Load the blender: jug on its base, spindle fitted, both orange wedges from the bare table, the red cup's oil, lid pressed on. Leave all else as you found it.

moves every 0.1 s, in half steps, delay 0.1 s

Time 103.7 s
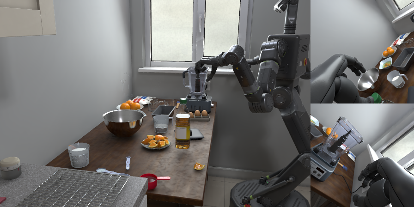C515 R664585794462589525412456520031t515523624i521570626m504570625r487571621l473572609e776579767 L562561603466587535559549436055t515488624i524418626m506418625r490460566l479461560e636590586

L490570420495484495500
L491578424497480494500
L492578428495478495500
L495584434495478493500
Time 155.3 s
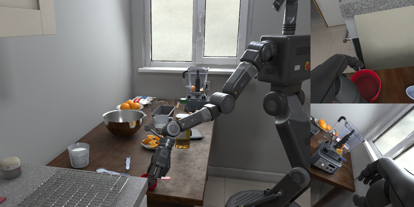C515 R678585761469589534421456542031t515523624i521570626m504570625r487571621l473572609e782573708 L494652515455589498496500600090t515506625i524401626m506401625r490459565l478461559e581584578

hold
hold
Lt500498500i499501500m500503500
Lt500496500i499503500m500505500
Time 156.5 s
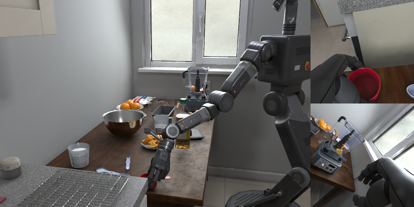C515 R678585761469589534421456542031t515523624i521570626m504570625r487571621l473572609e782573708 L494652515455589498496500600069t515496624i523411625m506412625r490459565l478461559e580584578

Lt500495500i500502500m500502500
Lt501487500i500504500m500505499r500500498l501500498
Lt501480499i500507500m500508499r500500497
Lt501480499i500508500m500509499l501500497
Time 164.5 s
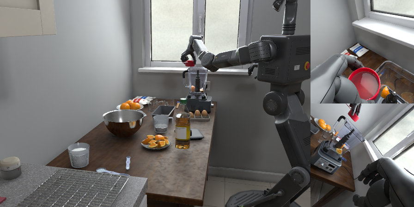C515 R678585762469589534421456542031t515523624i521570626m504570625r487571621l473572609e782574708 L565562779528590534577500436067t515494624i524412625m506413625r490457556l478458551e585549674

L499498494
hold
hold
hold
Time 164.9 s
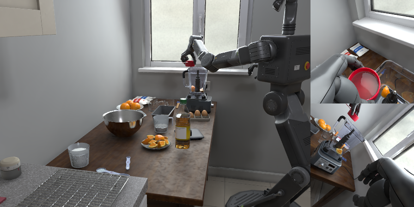C515 R678585762469589534421456542031t515523624i521570626m504570625r487571621l473572609e782574708 L564562778528590534577500436067t515494624i524412625m506413625r490457556l478458551e585549674

hold
hold
hold
hold
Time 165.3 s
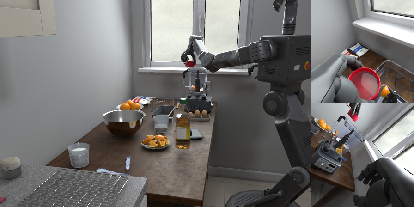C515 R678585762469589534421456542031t515523624i521570626m504570625r487571621l473572609e782573708 L565562778528590534577500436067t515494624i524412625m506413625r490457556l478458551e585549674

L498496496498500501500
L499496498497502508500
L502496499495504513500
L504494498495504518500
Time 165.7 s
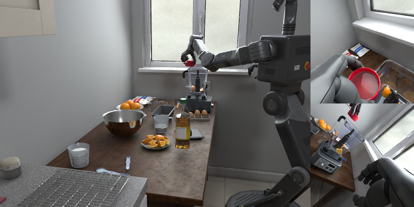C515 R678585762469589534421456542031t515523624i521570626m504570625r487571621l473572609e782573708 L564562778525591533576502436067t515494624i524412625m506413625r490457556l478458551e585549674

L501494497494502520500
L502494499492502521500
L502494499492504521500
L504494498492504521500
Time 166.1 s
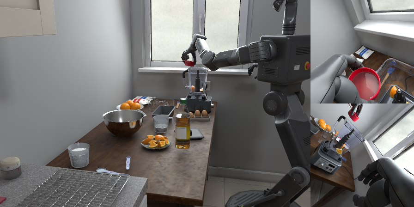C515 R678585762469589534421456542031t515523624i521570626m504570625r487571621l473572609e782573708 L564562779510596526574511433067t515494624i524412625m506413625r490457556l478458551e586547676

L504496498492504521500
L504494498494504520500
L501494497494504520500
L501496497494504520500
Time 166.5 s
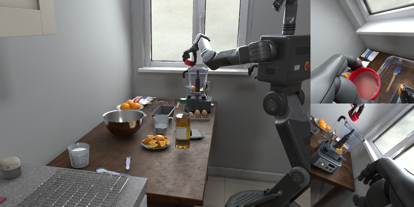C515 R678585762469589534421456542031t515523624i521570626m504570625r487571621l473572609e782574708 L564561779496598521569518430067t515494624i524412625m506413625r490457556l478458551e587546677

L504496498492504521500
L504498500493504523500
L504498500493504523500
L506500499493504523500
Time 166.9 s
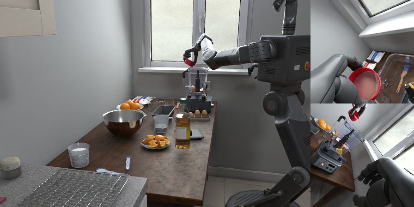C515 R678585762469589534421456542031t515523624i521570626m504570625r487571621l473572609e782574708 L565561779480597516564525427067t515494624i524412625m506413625r490457556l478458551e589546678

L508500498496504524500e498496501
L508502498496504524500e494490501
L506502499493502523500e501488502
L506502499493504523500
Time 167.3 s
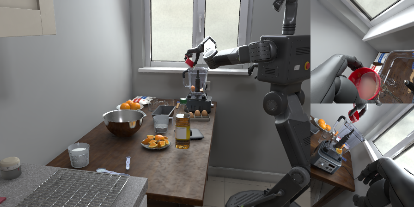C515 R678585762469589534421456542031t515523624i521570626m504570625r487571621l473572609e782574708 L566562780463592512557533424067t515494624i524412625m506413625r490457556l478458551e588544678

L506500499494504525500
L506502499496504524500e502496504
L506502499493504523500
L505502497493504523500e504494505
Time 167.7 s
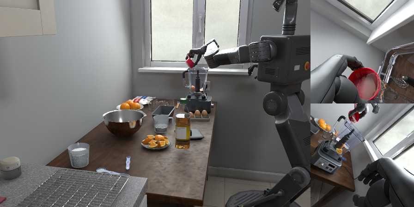C515 R678585762469589534421456542031t515523624i521570626m504570625r487571621l473572609e782574708 L566563780447584509548538421067t515494624i524412625m506413625r490457556l478458551e589544678

L508502498496504524500e502490504
L509502500495504527500e502482504
L511502499494504529500e505482506
L513504499495504533500e508488507
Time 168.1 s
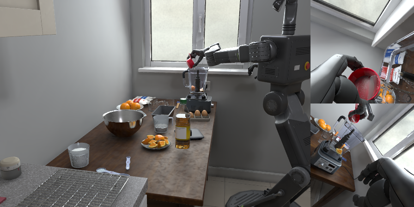C515 R678585762469589534421456542031t515523624i521570626m504570625r487571621l473572609e782574708 L568563780432573508537543418067t515494624i524412625m506413625r490457556l478458551e589541679

L513502500496506535500
L513504499494506536500
L513506499494506534500
L513506499494504536500
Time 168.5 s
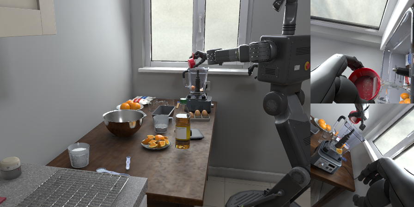C515 R678585762469589534421456542031t515523624i521570626m504570625r487571621l473572609e782574708 L570564781415553509521548415067t515494624i524412625m506413625r490457556l478458551e591542680

L513504499494504536500
L513504499494506534500
L510504498495504531500e513524500
L507504497497504523500e509524500
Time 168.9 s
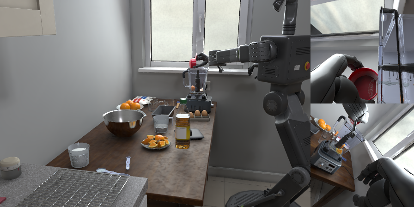C515 R678585762469589534421456542031t515523624i521570626m504570625r487571621l473572609e782574708 L572564782405530510506547412067t515494624i524412625m506413625r490457556l478458551e594545681

L504502498499502516500e508516498
L501500497
L501498497499500503500
hold
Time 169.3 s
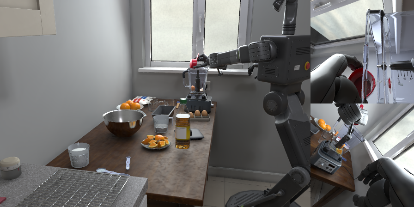C515 R678585762469589534421456542031t515523624i521570626m504570625r487571621l473572609e782574708 L573565782403523510502547412067t515494624i524412625m506413625r490457556l478458551e595547681

hold
hold
hold
hold
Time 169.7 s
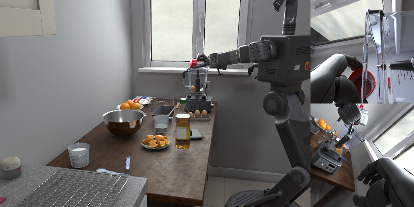C515 R678585762469589534421456542031t515523624i521570626m504570625r487571621l473572609e782574708 L573565782403523510501547412067t515494624i524412625m506413625r490457556l478458551e595547681

hold
hold
hold
hold
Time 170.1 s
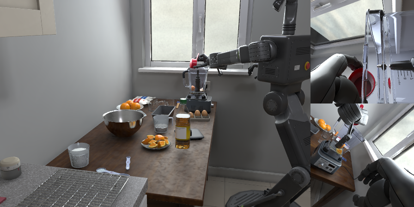C515 R678585762469589534421456542031t515523624i521570626m504570625r487571621l473572609e782574708 L573565782403523510501547412067t515494624i524412625m506413625r490457556l478458551e595547681

hold
hold
hold
L497494497501500493500
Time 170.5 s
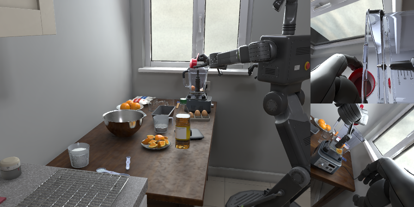C515 R678585762469589534421456542031t515523624i521570626m504570625r487571621l473572609e782574708 L573565782403523510501547412067t515494624i524412625m506413625r490457556l478458551e595547681

L494492496503498483500
L491488495505496473500
L489486494505496467500
L486486493506494464500
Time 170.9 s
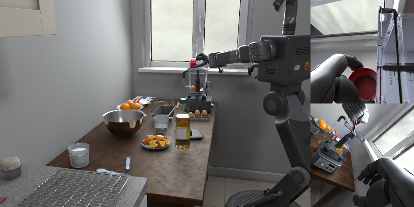C515 R678585762469589534421456542031t515523624i521570626m504570625r487571621l473572609e782574708 L571563781409540509512548413067t515494624i524412625m506413625r490457556l478458551e593546680

L486486493506494464500
L485486496507494462500e488472499
L485486496507494462500e487460500
L486484493507494462500e486464498
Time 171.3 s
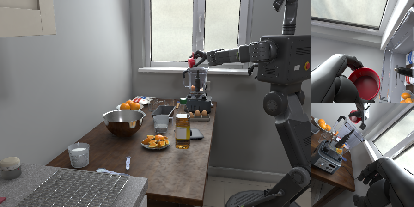C515 R678585762469589534421456542031t515523624i521570626m504570625r487571621l473572609e782574708 L569562781423563508529546416067t515494624i524412625m506413625r490457556l478458551e590540680

L486484493507494462500e486472493
L486484493509494463500t499480499i498510500m501510499
L488486492509494463500
L488484492509494463500
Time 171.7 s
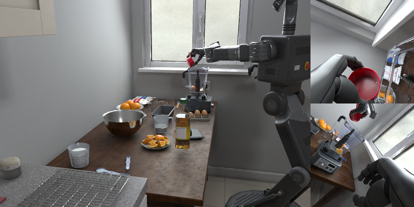C515 R678585762469589534421456542031t515523624i521570626m504570625r487571621l473572609e782574708 L567560780443582509545540420067t514494624i523413625m507413625r490457556l478458551e587536678

L490484492509494463500
L490484493511494462500
L488486492512494464500t502480499
L487486491510494465500
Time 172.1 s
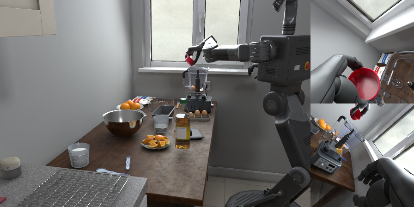C515 R678585762469589534421456542031t515523624i521570626m504570625r487571621l473572609e782574708 L566558779467593514559532425067t514494624i523413625m507413625r490457556l478458551e584536677

L486486484510494465500
L477488464511492466500
L467494438513488470500
L458500414513484476500
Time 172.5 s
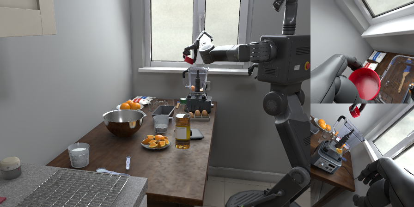C515 R678585762469589534421456542031t515523624i521570626m504570625r487571621l473572609e782574708 L562556773490597520570521432067t515494624i523413625m507413625r490457556l478458551e576538670

L453502398511482482500
L451502393510482484500
L453502394509482487500
L453504394509482487500
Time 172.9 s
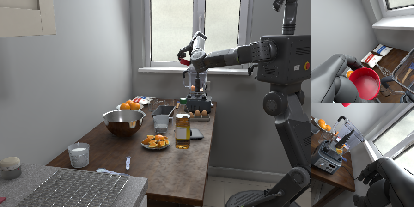C515 R678585762469589534421456542031t515523624i521570626m504570625r487571621l473572609e782574708 L552557751498596528581518444067t515494624i523413625m507413625r490457556l478458551e563547651

L453506394509482487500
L452508392508480488500e466520401
L452508392508478490500e472516401
L452510392508478490500e478514400
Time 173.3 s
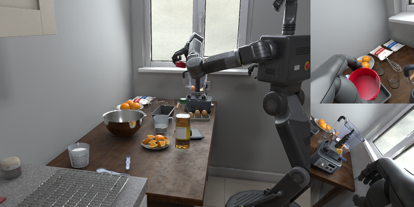C515 R678585762469589534421456542031t515523624i521570626m504570625r487571621l473572609e782573708 L542558729502593536590514458067t515494624i523413625m507413625r490457556l478458551e556553630

L454514396508478490500e485512401
L454516396508474490500e492506400
L454518396507472490500
L455520397505472491500
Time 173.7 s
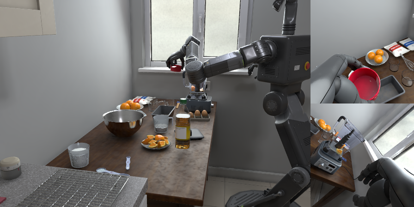C515 R678585762469589534421456542031t515523624i521570626m504570625r487571621l473572609e782573708 L532562706501591542597509476067t515494624i523413625m507413625r490457556l478458551e554554608

L454524400506472493500
L454528400506468493500t502480499m500510500
L457528401506468493500
L457532401504466494500
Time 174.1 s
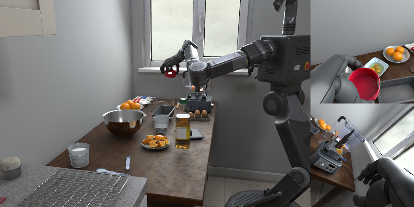C515 R678585762469589534421456542031t515523624i521570626m504570625r487571621l473572609e782573708 L523567688497589546600505496067t515494624i523413625m507413626r490457556l478458551e555553593

L457534403504464494500e517450417
L456536406503462497500
L456536406503462497500
L460538408502462495500
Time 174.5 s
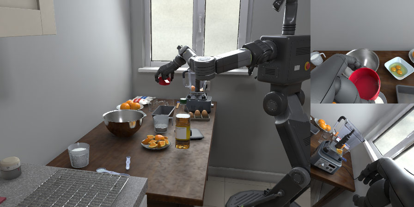C515 R678585762469589534421456542031t515523624i521570626m504570625r487571621l473572609e782574708 L512576664486588546596501527067t516494624i523413625m507413626r490457556l478458551e560540571

L460538408502462495500
L461540406501462497500
L465540404501464497500
L466540403500464496500
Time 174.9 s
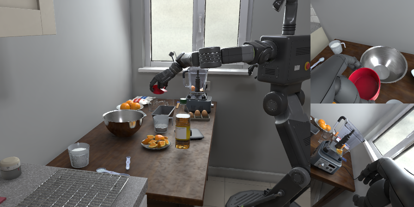C515 R678585762469589534421456542031t515523624i521570626m504570625r487571621l473572609e782574708 L503585643476587543585497552067t516494624i523413625m507413626r490457556l478458551e564526564

L470540406500466496500
L474542404501468497500
L477542403501468497500
L480542404499468498500
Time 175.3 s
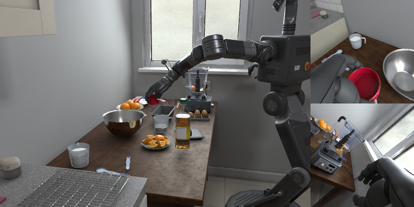C515 R678585762469589534421456542031t515523624i521570626m504570625r487571621l473572609e782574708 L497594621469587537570494572067t516494624i523413625m507413626r490457556l478458551e566517562

L482544403499470498500
L484544404499472498500
L488542402497472499500
L490544401497474499500
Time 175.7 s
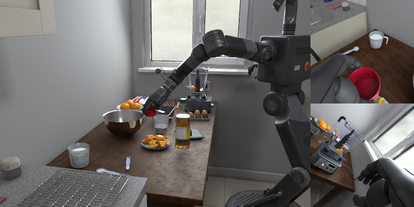C515 R678585761469589534421456542031t515523624i521570626m504570625r487571621l473572609e782574708 L493604599462588529552494585067t516494624i523413625m507413626r490457556l478458551e567514561

L493544404497476499500
L498544404497476499500
L500544403497478499500
L501544403497480499500
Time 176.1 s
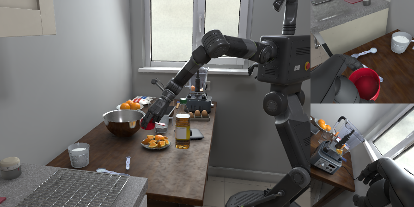C515 R678585761469589534421456542031t515523624i521570626m504570625r487571621l473572609e782574708 L492614577459589521537495593067t516494624i523413625m507413626r490457556l478458551e567515561

L504544403497480499500
L506544403496478500500
L504544403496478500500t500480499i500509500m499510498
L504544403497480499500
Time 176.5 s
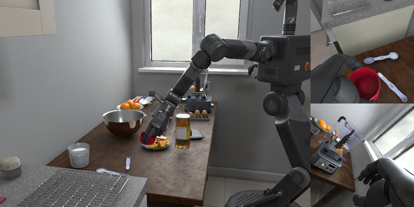C515 R678585761469589534421456542031t515523624i521570626m504570625r487571621l473572609e782574708 L492625555456589513522497598067t516494624i523413625m506413626r490457556l478458551e566521562

L506544403497480499500
L506544403496480500500
L504544403496480500500
L505544405496480500500
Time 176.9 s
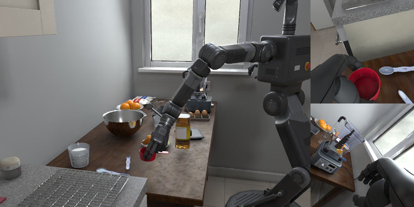C515 R678585761469589534421456542031t515523624i521570626m504570625r487571621l473572609e782574708 L493635533455589505507498600066t515494624i524413625m506413625r490457556l478458551e565531562

L504540417497482499500
L503538439497486499500
L503534463
L502534481498496501500
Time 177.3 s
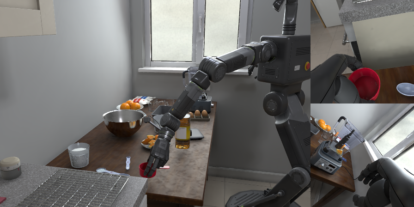C515 R678585761469589534421456542031t515523624i521570626m504570625r487571621l473572609e782573708 L494644519456590500498499600066t515494624i524413625m506413625r490457556l478458551e566546564

L500532491
L499532498
L500528500
L501516502
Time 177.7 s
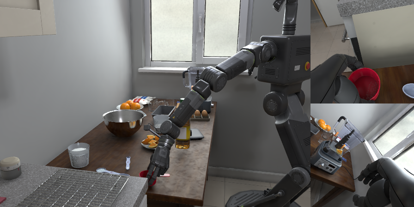C515 R678585761469589534421456542031t515523624i521570626m504570625r487571621l473572609e782573708 L494651517456590499497500600066t515494624i524413625m506413625r490457556l478458551e568557566

L502502504498498501500
Lt499480499m501509499
hold
hold
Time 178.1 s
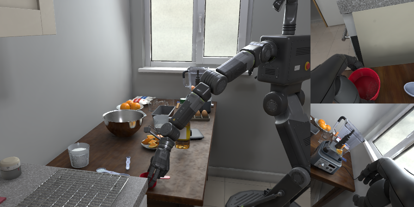C515 R678585761469589534421456542031t515523624i521570626m504570625r487571621l473572609e782573708 L494652517455589498496500600067t514494624i524413625m507413625r490457556l478458551e568558567

hold
L500498504
L499496507
hold
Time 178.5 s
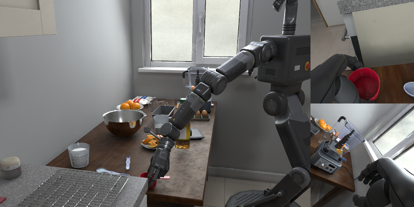C515 R678585761469589534421456542031t515523624i521570626m504570625r487571621l473572609e782574708 L494652517455589498496500600067t514494624i524413625m507413626r490457556l478458551e568558567

hold
Lt502480499m500510499
hold
Lt501486499i499507500m500507499
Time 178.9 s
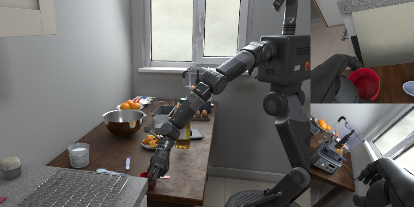C515 R678585761469589534421456542031t515523624i521570626m504570625r487571621l473572609e782574708 L494652517455589498496500600067t514494624i524413625m507413626r490457556l478458551e568558567

L501498502t500496500i500502500m500502500
Lt499501500i500499500m500499500
Lt499501500i500498500m500498500
Lt500501500i500498500m500498500
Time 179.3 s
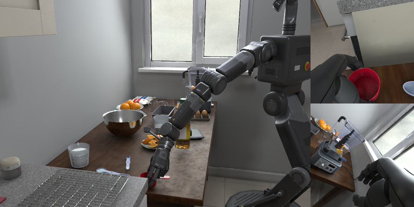C515 R678585761469589534421456542031t515523624i521570626m504570625r487571621l473572609e782574708 L494652517455589498496500600070t514496624i524411625m507411626r490457556l478458551e568558567

Lt500502500i500497500m500498500
Lt500506500i500494500m500494500r500501502l500501501
Lt501509500i500491500m500491500r500502503l501502503
Lr500502506l501503504
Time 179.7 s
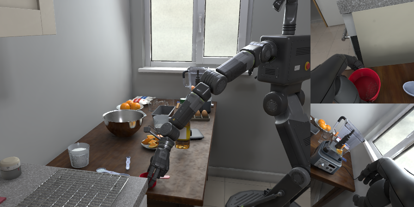C515 R678585761469589534421456542031t515523624i521570626m504570625r487571621l473572609e782574708 L494652517455589498496500600083t514502624i524404625m507405626r490458558l478459552e568558567

Lr500501504l501501505
hold
Lr500500502l500500502
Lr500500502l500500502
